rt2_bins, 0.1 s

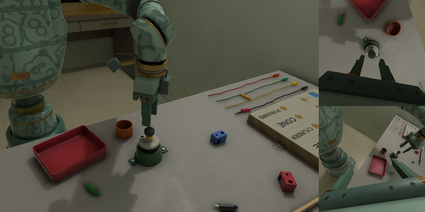R 435 -84 294, -19 72 -66, 72 56 41, 110. L 600 255 142, -1 0 -100, -67 74 1, 42. Base. Camera 1016 7 484, -70 46 -54, 52 85 5

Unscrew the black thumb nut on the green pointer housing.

0 128 128 128 128 128 128 0 128 128 120 128 128 120 170 128 128 128
